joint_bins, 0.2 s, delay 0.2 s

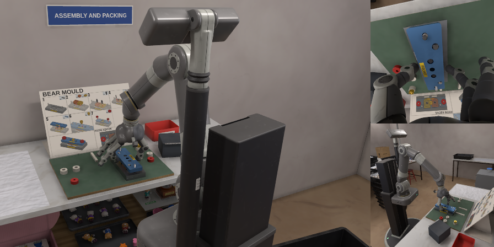R joints 11 10 5 120 -16 44 -81, 545 -65 66, 21 -6 -98, 40 92 3, 66, tips 0 -46 176, 30 112 166, 0 44 178, -30 113 166. Torso joints 596. Base. Camera -639 729 812, 67 -63 -38, -66 -75 6

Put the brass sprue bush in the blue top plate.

128 126 128 125 127 134 125 104 128 131 129 128 130 126 128 124 128 128 129 128 128 128 128 128
